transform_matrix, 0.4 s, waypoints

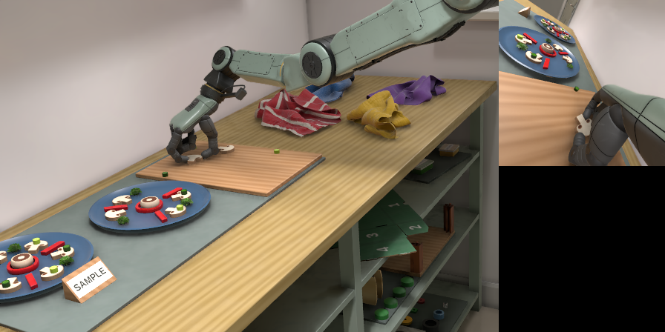R 816 -90 20, 1 2 -100, 59 80 2, 19, tips 22 29 129, 23 82 130, 8 52 83, -14 49 73. Base. Camera -275 1278 627, 53 -78 -34, -84 -53 -10
matrix: -0.805 0.593 0.013 0.816 0.593 0.805 0.016 -0.090 -0.001 0.021 -1.000 0.020; gripper: 0.019; thumb: 0.022 0.029 0.129; index: 0.023 0.082 0.130; middle: 0.008 0.052 0.083; ring: -0.014 0.049 0.073
base: 0.000 0.000 0.000

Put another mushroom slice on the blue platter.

matrix: -0.824 0.567 0.014 0.811 0.567 0.824 0.016 -0.055 -0.002 0.022 -1.000 0.054; gripper: 0.017; thumb: 0.022 0.030 0.128; index: 0.023 0.079 0.130; middle: 0.008 0.052 0.082
